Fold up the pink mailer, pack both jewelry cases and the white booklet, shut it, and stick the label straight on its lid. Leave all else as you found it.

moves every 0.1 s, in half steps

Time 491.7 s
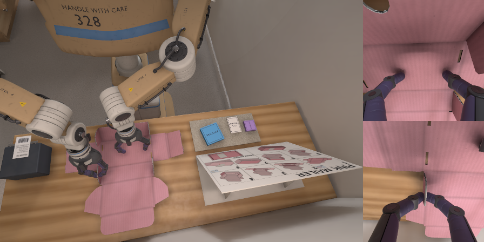C567 R434672271506593463599500516000t500495646i500509646e387578311 L464680296502598479599501516068t500543646i500458647e504592336

R496484540486500498500
R495488544484500498500
R495494546484500498500 Lt500502501
R495500544486500498500e500502500
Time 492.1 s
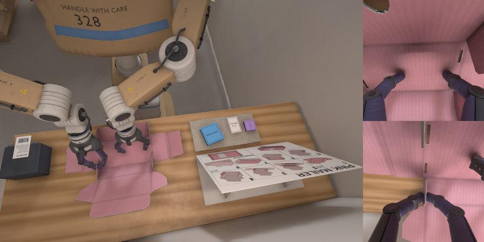C567 R433670278508587452599500516000t500495646i500509646e383578310 L464680296502598479599501516068t500543646i500458647e504592336

R496504542486500498500e506506501
R496508538488498498500e508512503
R495512534488498498500
R495514532490500500500
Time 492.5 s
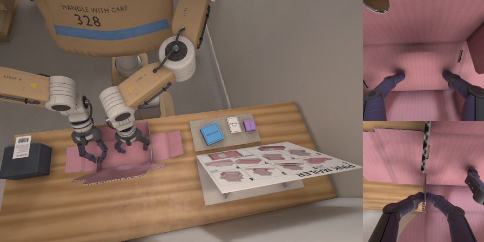C567 R431672284509582444599500516000t500495646i500509646e384580311 L464680296503598479599501516068t500543646i500458647e503592336

R498514526492500501500
R499516522492500499500 Li500490501
R497516520492500499500
R500512516
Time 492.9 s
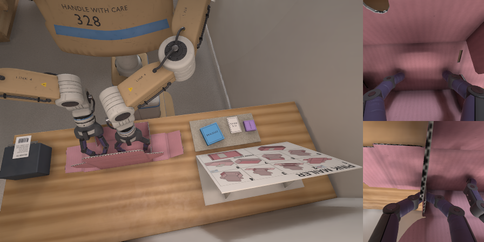C567 R431674287510578439599500516000t500495646i500509646e386584311 L464680296503598479599501516068t500542646i500458646e503592336

R503494494508500503500 Lt500502501
R505474470519500505500
R507470453524500504500 Li500491502
R510478451524500504500
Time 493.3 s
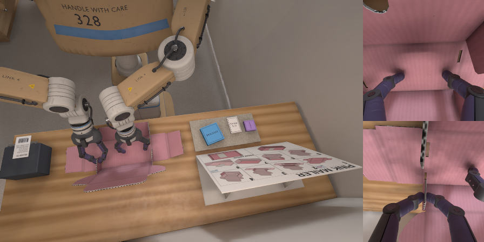C567 R432671281508586449599501516000t500495645i500509646e384579311 L464680296503598479599500516068t500542646i500457646e503592336

R507486467
R502494486506500501500
Li500492502
hold
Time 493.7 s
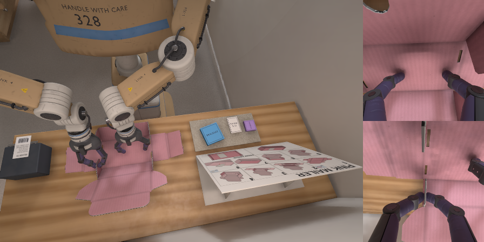C567 R433670278507588454599501516000t500495646i500509646e383577310 L464680296503598479599501516068t500542646i500458646e503592336

hold
R503498492502500500500t500509496i500486494e504494499
R505496483506500501500t500503499i500495498e506490499
R504488484506500501500t500499500i500501500
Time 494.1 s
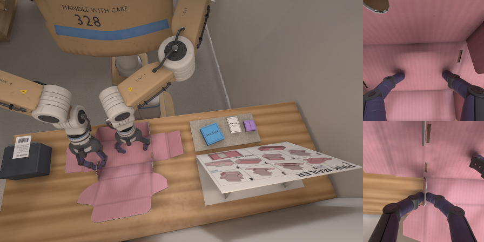C567 R433669276507590456599501516000t500494646i500510646e384576310 L464680296503598479599501516068t500542646i500458646e503592336

R501478492504500499500t500497500i500503500
R493462507509506493500t500495500i500505500
R481452519518518487500t500480500i500517500
R464464539534534475500t500483500i500514500 Lt500502500
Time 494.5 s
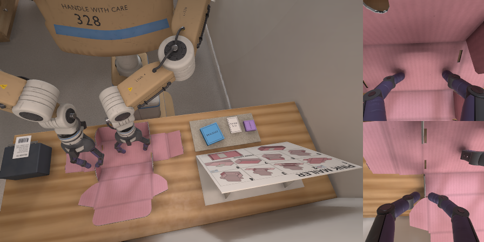C567 R431662278510593464599492507022t500481646i500519647e379572310 L464680296503598479599501516068t500542646i500458646e503592336

R447482555552550463500i500509500
R438494563561558457500
R440498560562558455500
R464506537562558455500 Li500492502
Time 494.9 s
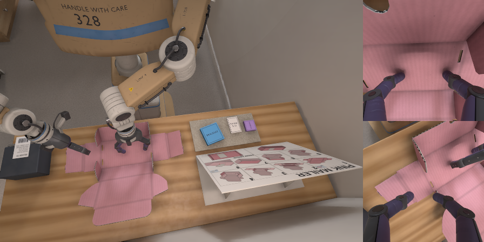C567 R419661291531595496587470460034t500474646i500525646e355575315 L464680296502598479599501516068t500543646i500458646e504592336

R489518508561556457500
R503526492562558455500 Lt500501501
R508528487562558455500
R508530489562560455500
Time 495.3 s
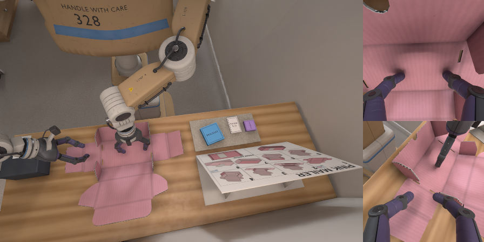C567 R421666290561577516551476417034t500474646i500525646e347588319 L464680296502598479599501516068t500543646i500458646e504592336

R510528489557556456500 Lt500501501
R507526493550550461500
R505522495539540470500 Lt500500501
R504512499521522483500
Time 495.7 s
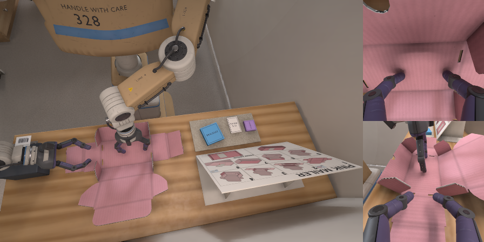C567 R422671288583554515518499402034t500474646i500525646e346601324 L464680296502598479599501516068t500543646i500458647e504592336

hold
hold
R502498500500500500500
hold
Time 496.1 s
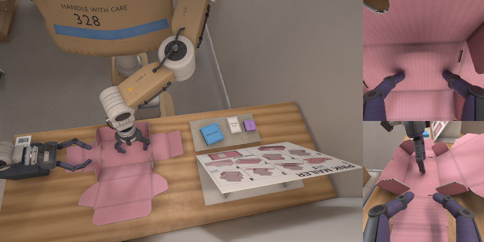C567 R422671288584553514517500401034t500474646i500525646e346603325 L464680296503598479599501516068t500543646i500458646e504592336

hold
Ri500501500
Rt500488502i500512502
Rt500462501i500538501
Rt500440491i500562491
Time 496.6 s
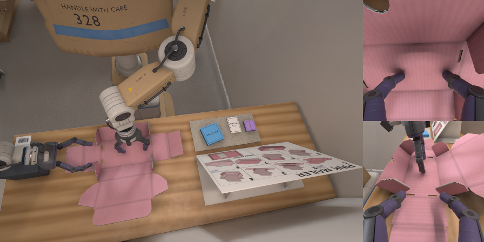C567 R422671288584553514517500401082t500449649i500548649e346603325 L464680296503598479599501516068t500543646i500458646e504592336

Rt500441480i500562482
Rt500462481i500543480 Lt500500501
Rt500482487
Rt500493494
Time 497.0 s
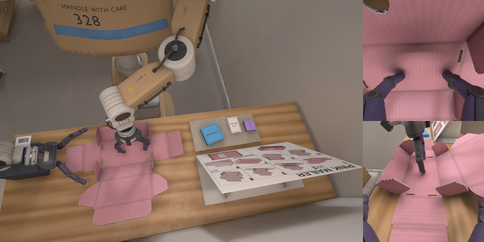C567 R422671288584553514517500401126t500400629i500601630e346603325 L464680296503598479599501516068t500543646i500458646e504592336

hold
hold
R510528503498502512500e507500495
R517556507497502522500t500501500
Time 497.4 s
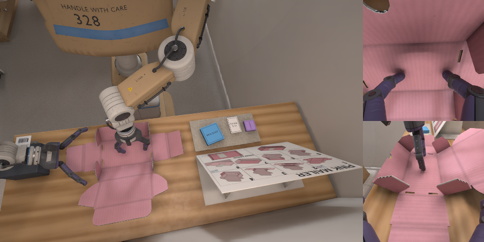C567 R423675288581557513516500401126t500398626i500602629e347603324 L464680296503598479599501516068t500543646i500458646e504592336

R529556507497502518500
R539540508
R547522509500500498500
R549510510501500492500
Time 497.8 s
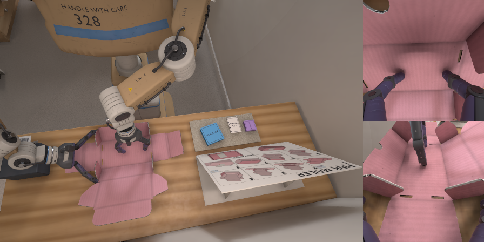C567 R432683290579560513516501401126t500399626i500602629e353607323 L464680296503598479599501516068t500543646i500458647e503592336

R538502506500500490500
R524498504500500490500
R512498504
R508496503501500496500
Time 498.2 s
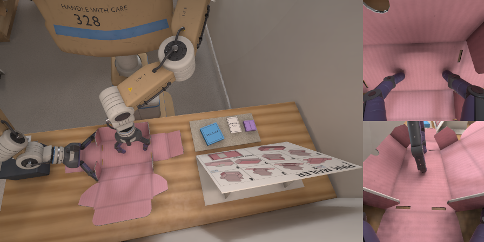C567 R435683290582555513516500401126t500399626i500603628e356610324 L464680296503598479599501516068t500543646i500458647e503592336

Lt500499500
hold
R504496503t500506505i500492505 Li500492501
R499494504500498498500t500512510i500486509
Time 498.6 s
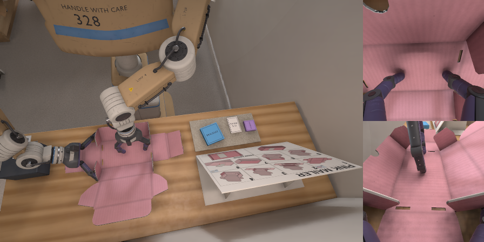C567 R435683290583555513515500401126t500401629i500599630e356611324 L464680296502598479599501516068t500542646i500457646e504592336

R497492504501498496500t500512510i500487509
R495492503t500512510i500487509 Lt500500501i500493502
R495490503t500512509i500496503
R497492504t500513508i500503497
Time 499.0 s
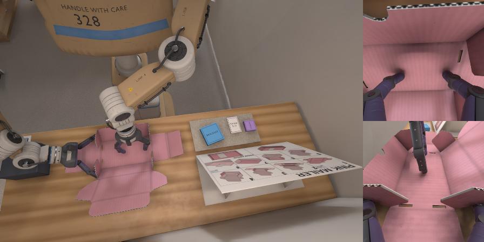C567 R434682291584553514516500401126t500413639i500591637e355610324 L464680296503598479599501516068t500543646i500458646e504592336

R500494502t500506502i500487506 Li500493502
Rt500515505i500465513
Rt500526508i500444514
R504494503t500530508i500446509
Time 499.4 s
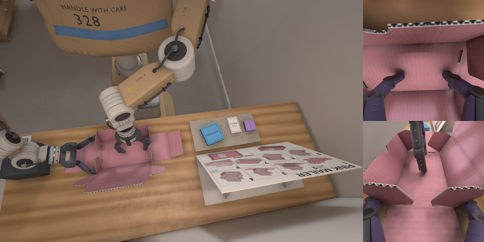C567 R433681290584553513516500401119t500429645i500564647e354610324 L464680296503598479599501516068t500543646i500458646e504592336

Rt500533508i500453505
Rt500536506i500452502
Rt500536505i500451501
Rt500536502i500449497 Li500493503
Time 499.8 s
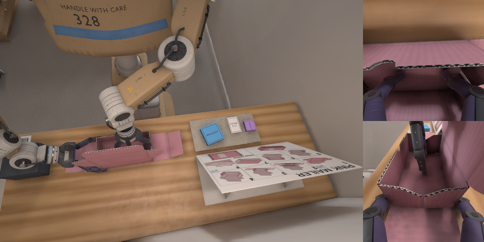C567 R432681291584553514516500401109t500436649i500561649e353609324 L463680296503598479599501516068t500543646i500458646e504592336

Rt500536500i500448495
R512500504t500533500i500450496 Lt500499501
R514496504t500526501i500459499
R516488504t500518502i500471501
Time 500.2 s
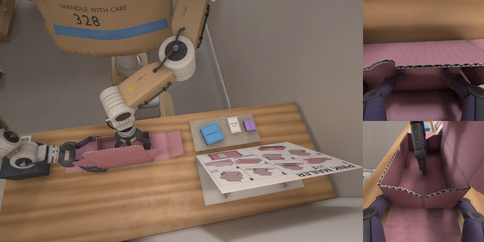C567 R433681291583554513516500401109t500437647i500562649e353609324 L463680296502598479599501516068t500543646i500458647e504592336

R517480507t500511502i500482502
R521472505t500506502i500489502 Lt500498501i500492502
R519468505t500502501i500493501
R514472504t500500501i500496501 Lt500498500
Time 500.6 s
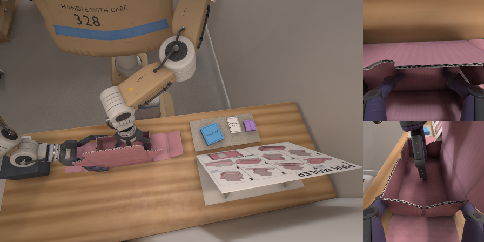C567 R435677292584553513516500401112t500436648i500564648e352608324 L464680296502598479599501516068t500542646i500457647e504592336

R510478503t500499500i500499500
R508482503t500499500i500500501
Rt500499499i500501500 Li500493501
Rt500499500i500501500
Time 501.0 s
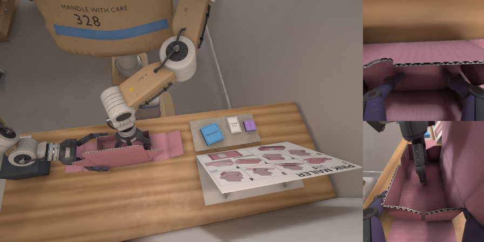C567 R436674292584553514516500401119t500432647i500568647e351608324 L464680296502598479599501516068t500542646i500457647e504592336

R502496500t500503501i500495501
Rt500507502i500490502
Rt500511502i500485503 Lt500499501i500494502
R502500500t500510502i500486503
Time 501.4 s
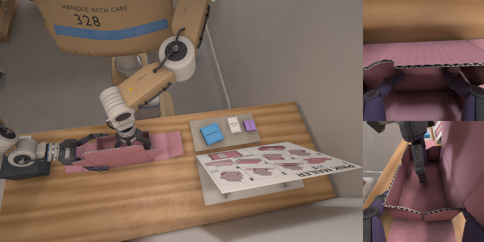C567 R436674292584553514516500401110t500437648i500563648e351607324 L464680296503598479599501516068t500542646i500457646e504592336

R504502503t500510501i500485502
Lt500499501
R502502502 Li500494502
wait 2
L501502506t500494501i500503502
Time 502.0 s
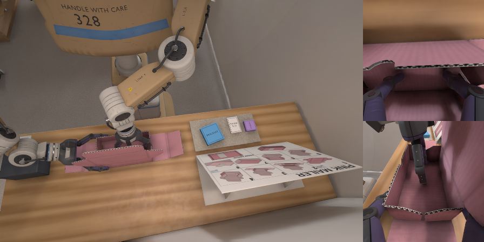C567 R436674292584553513516500401109t500438647i500563647e351608324 L464680296503598479599501516068t500542646i500457646e503592336

L497478506t500488500i500511501
L495444503
L501414504500500502500i500506499e514436486
L529400507500502512500i500502499e568414480
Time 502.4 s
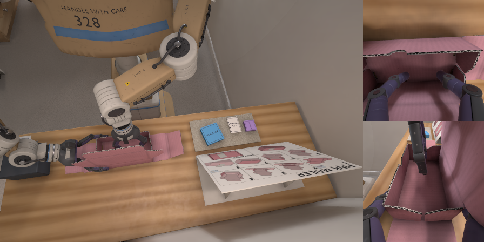C567 R436675291584553514516500401109t500437647i500563647e351608324 L463670296502598479599501516047t500531646i500467647e505585334

L559396509500506524500t500487497i500518495e630416485
L591416514500508536500t500499500i500503500e685448508
L614446521499510546500t500503501e717500539
L629470528495510548500e723532579
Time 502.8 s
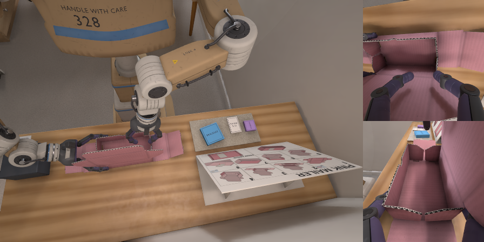C567 R436675291584553514516500401109t500437647i500563647e351608324 L479653298479595478596524511038t500528646i500473646e541574336

L637490531491510545500t500503500
L625516531492508537500
L615538526493506529500
L586554519498504516500
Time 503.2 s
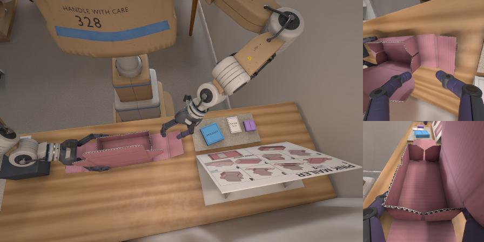C567 R437675292584553513516500401109t500437647i500563647e350608325 L504656304453584474587550503044t500531646i500470647e574584360

L559558511499502506500
L529540506
hold
L501500504
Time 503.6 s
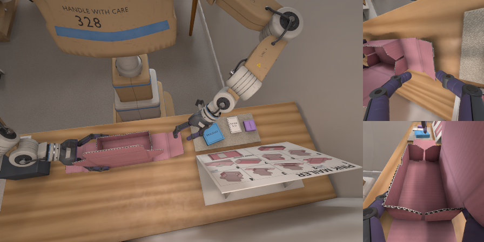C567 R437675292584553514516500401109t500437647i500563647e350608325 L512664305450583475585552502044t500531646i500470647e578588366

hold
L500502502
L500528502500498500500
L500554502
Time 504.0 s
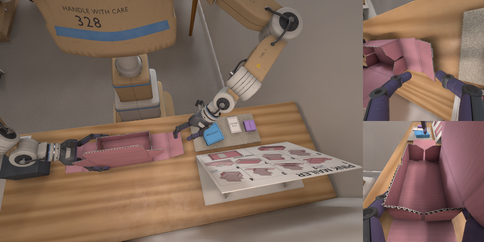C567 R437675292584553514516500401109t500437647i500563647e350608325 L512667305451583474585552503044t500531646i500470647e578589366

L496558501
L490546500
L484528500
L480510499
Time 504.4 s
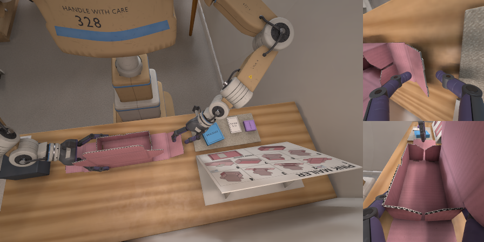C567 R437675292584553514516500401109t500437647i500563647e350608325 L511677305450583474585552503044t500531646i500470647e575595364

L470500497
L460498496e479502477
L452496495e476502474
L450490494e474504474
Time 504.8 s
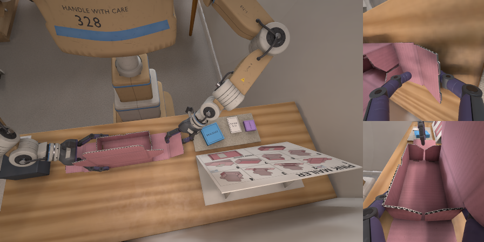C567 R437675292584553514516500401109t500437647i500563647e351608325 L503677304451583474585552503043t500530646i500470647e571596360

L464476497e485494481
L476460498
L476446498
L472442498
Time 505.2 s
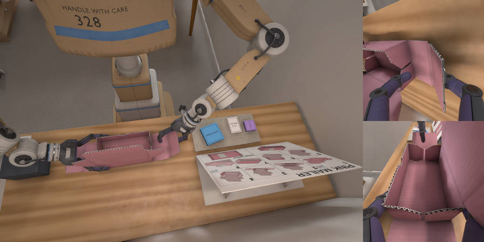C567 R437675292584553514516500401109t500437647i500563647e351608325 L497670303451583474586552503045t500532646i500470647e569593357

L480460499t500498500
hold
Lt500497500
hold
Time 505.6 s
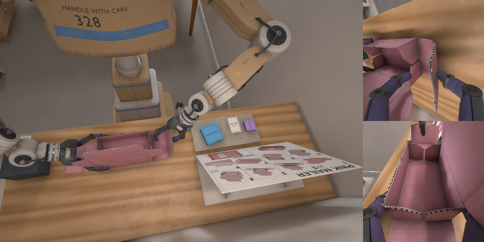C567 R436675291584553514516500401109t500437647i500563647e351608325 L494665302451583474585552503045t500532646i500470647e569591355

Lt500497500
hold
Rt500510502i500487502 L498496502
L496496501
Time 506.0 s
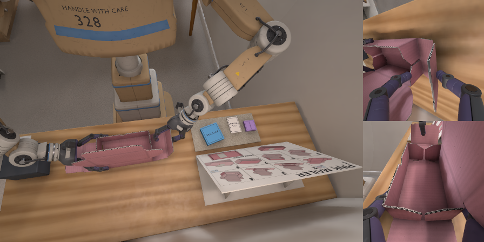C567 R436675291584553514516500401109t500437647i500563647e351608325 L494665302451583474585552503044t500531646i500470647e568591355

hold
hold
L500498502t500497499
hold
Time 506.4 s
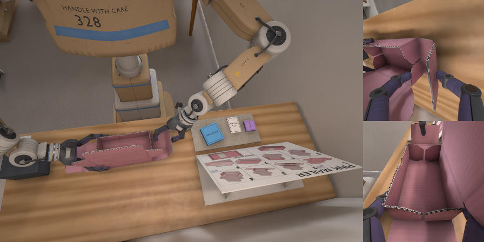C567 R436675292584553514516500401109t500438647i500563647e351608325 L494665302451583474585552503043t500530646i500470647e568591355

L488488500
L468468497
L452456495
L446458494t500499500
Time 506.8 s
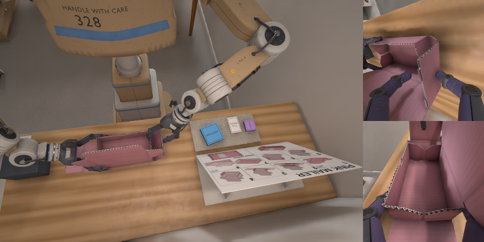C567 R436675292584553514516500401109t500438647i500563647e351608325 L487659301451583474586552503044t500531646i500470647e565589352

L448470494
L452478495
L472478498t500494499
L502464502
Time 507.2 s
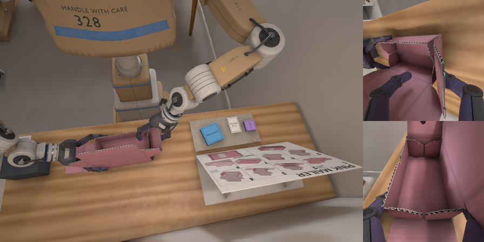C567 R436675291584553513516500401109t500438647i500563647e350608325 L480655300451583474586551504047t500534646i500470647e560587347

L525452506t500493499e523470512
L537450508t500494499e526464514
L547456509t500495499
L565468514
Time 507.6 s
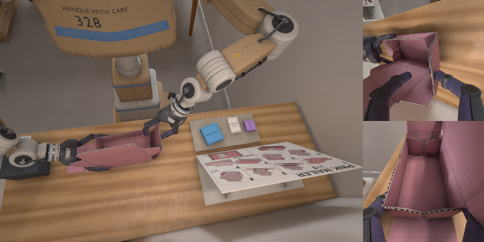C567 R436675292584553514516501401109t500438647i500563647e351608325 L489646301451583474585552503041t500528645i500470647e566581350

L561480511
L533490507t500501500
L508498503500500500500t500503501
L500498502
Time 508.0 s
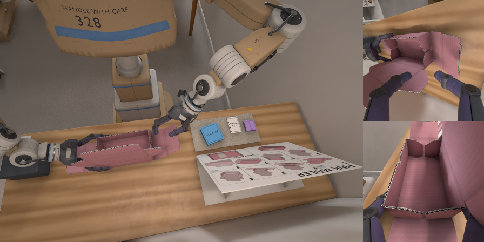C567 R436675292583553514516501401109t500438647i500563647e351608324 L495644302450583474585552503042t500529646i500470647e571580355

hold
Rt500504501i500493501 L522508499503502505500t500495500i500505500
R502498502497500504500t500501500i500500501 L563530496510504516500
R504498503497500506500t500499500i500501500 L587548497509504518500t500495500i500505500
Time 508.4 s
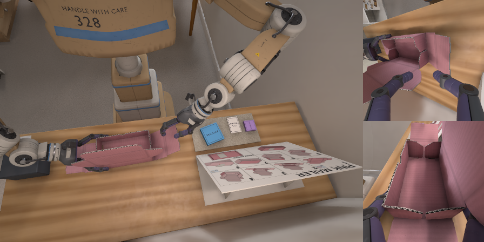C567 R437675291582555513516500401112t500437647i500565647e351608324 L503648301445580478582557504034t500525646i500474647e574582359

R506498503499500508500i500499500 L586560505t500499500
R503498505499500508500t500501500i500498500 L569564511502500502500t500492498i500512497
R501498504499500508500 L555568510t500499500i500502500
Ri500497501 L537552510t500492498i500511497
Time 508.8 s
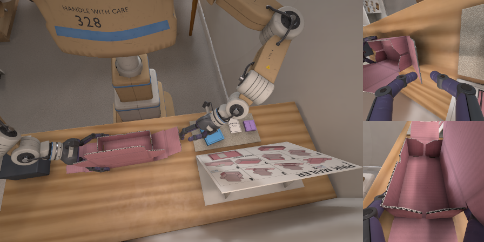C567 R437675292579559513516500401114t500436647i500566646e351607324 L517662303442579480580559505023t500521645i500481646e578588366

Rt500502501 L519526505t500502501i500497501
Rt500503501i500496501 L504504503
Lt500504501
Ri500495502
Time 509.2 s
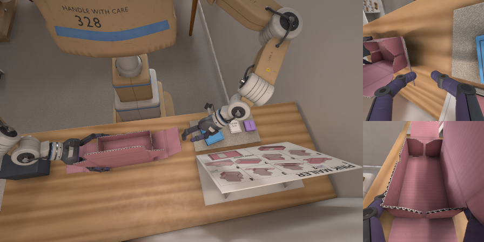C567 R437675292579559513516500401113t500436647i500566646e351606324 L518664303443579479580559505026t500522646i500479646e578589367

Rt500503501
Rt500504501i500495502
R497496504i500494502
Rt500502500
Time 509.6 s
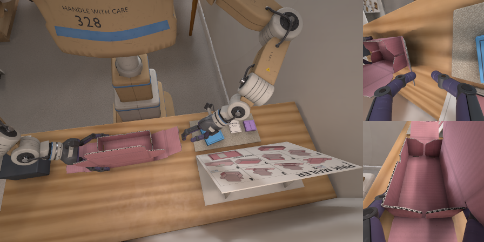C567 R437675292579559513516500401113t500436647i500566647e351606324 L518664303443579479580559505027t500522646i500478646e578589367

Rt500506501i500488502
Rt500511501i500482502
hold
Rt500508501i500489502
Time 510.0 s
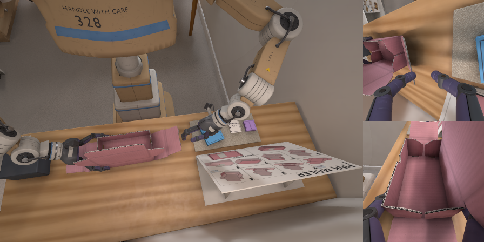C567 R437675292579559513516500401108t500437647i500563647e351606324 L518664303443579479580559505027t500522646i500478646e578589367

Rt500504501i500494502 L499504504
Rt500502501i500497501 L498520512500496500500
Rt500501501i500498501 L490536515e496516501
Rt500501500i500499500 L472544508e485522490
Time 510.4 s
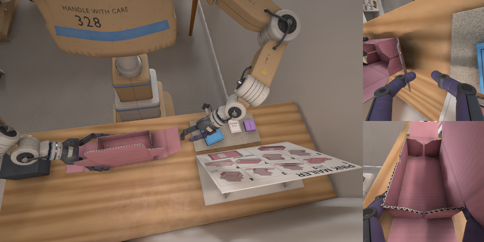C567 R437675292579559513516500401112t500436647i500564647e351606324 L517670305443579479580559506027t500522646i500478646e578591367

Rt500501500 L456538497498498500500e475526476
Ri500499500 L448526494
Rt500501500i500498501 L440508493i500497501
L440480493496500499500i500495502
